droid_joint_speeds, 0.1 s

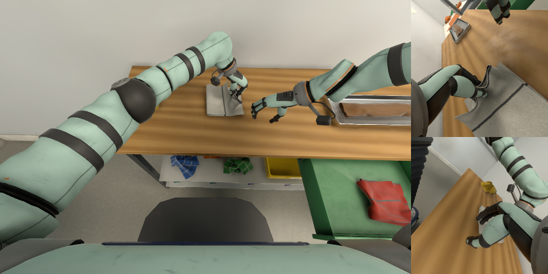R joints 123 69 -146 117 16 20 62, 421 -187 932, -1 11 -99, 30 95 10, 42, tips 12 12 104, 18 67 105, 3 66 105. L joints 82 3 -55 37 107 -78 -28, 558 -112 882, 1 11 -99, -1 99 11, 0, tips 13 -33 106, 19 -43 106, 2 -40 106. Torso joints 248. Base. Head 0 55. Camera 126 -2 1355, 47 0 -88, 0 -100 0

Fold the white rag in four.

[0.00, 0.00, 0.00, 0.00, 0.00, 0.00, 0.00, 0.48, 0.000, 0.000, 0.000, 0.000, 0.000, 0.000, 0.000, 0.000, 0.000, 0.13, -0.24, 0.01, -0.47, 0.00, -0.02, -0.15, 1.00, 0.000, 0.000, 0.000, 0.000, 0.000, 0.000, 0.000, 0.000, 0.000, 0.000, 0.000, 0.000, 0.00, 0.00, 0.00]
